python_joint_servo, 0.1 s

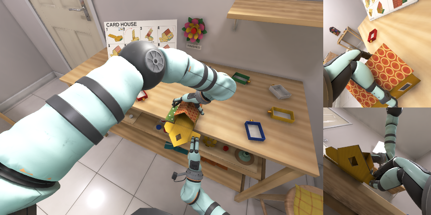R joints 23 5 -58 65 -97 -89 157, 467 14 2, 99 11 -5, 5 1 100, 2, tips 13 31 104, 18 45 106, 4 45 106. L joints 113 10 -128 58 139 -97 172, 571 66 64, 0 0 -100, -15 -99 0, 81, tips 13 23 97, 18 -98 100, 4 -101 99. Torso joints 209. Base. Camera 160 26 548, 61 24 -75, 31 -95 -5
right.servo_j([0.403, 0.087, -1.013, 1.135, -1.693, -1.550, 2.734])
right.gripper.move(0.002)
right.move_thumb(0.013, 0.031, 0.104)
right.move_index(0.018, 0.045, 0.106)
right.move_middle(0.004, 0.045, 0.106)
left.servo_j([1.981, 0.174, -2.226, 1.017, 2.426, -1.690, 2.999])
left.gripper.move(0.081)
left.move_thumb(0.013, 0.023, 0.097)
left.move_index(0.018, -0.098, 0.100)
left.move_middle(0.004, -0.101, 0.099)
torso.move(0.209)
base.move(0.000, 0.000, 0.000)

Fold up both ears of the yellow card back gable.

right.servo_j([0.403, 0.086, -1.013, 1.134, -1.693, -1.550, 2.735])
right.gripper.move(0.000)
right.move_thumb(0.012, 0.033, 0.104)
right.move_index(0.018, 0.041, 0.106)
right.move_middle(0.004, 0.042, 0.105)
left.servo_j([1.980, 0.174, -2.226, 1.016, 2.426, -1.690, 2.999])
left.move_thumb(0.012, 0.021, 0.097)
left.move_index(0.018, -0.101, 0.097)
left.move_middle(0.004, -0.101, 0.098)
